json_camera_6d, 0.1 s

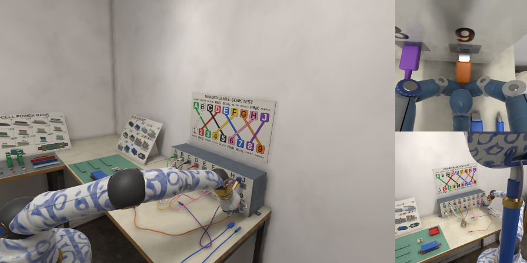R 158 340 877, 34 69 63, 37 52 -77, 10, tips 0 -8 134, 7 7 134, 18 -11 96. Base. Camera 561, 6 -97 -24
{"arm": {"position": [0.158, 0.340, 0.877], "rotation": [0.864, -0.497, 0.078, 0.370, 0.521, -0.770], "gripper": 0.010, "thumb": [0.000, -0.008, 0.134], "index": [0.007, 0.007, 0.134], "middle": [0.018, -0.011, 0.096]}, "base": [0.000, 0.000, 0.000]}

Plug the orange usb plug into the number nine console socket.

{"arm": {"position": [0.160, 0.338, 0.880], "rotation": [0.863, -0.499, 0.078, 0.370, 0.520, -0.770], "gripper": 0.000, "thumb": [0.000, -0.005, 0.132], "index": [0.005, 0.004, 0.133], "middle": [0.018, -0.011, 0.096]}, "base": [0.000, 0.000, 0.000]}
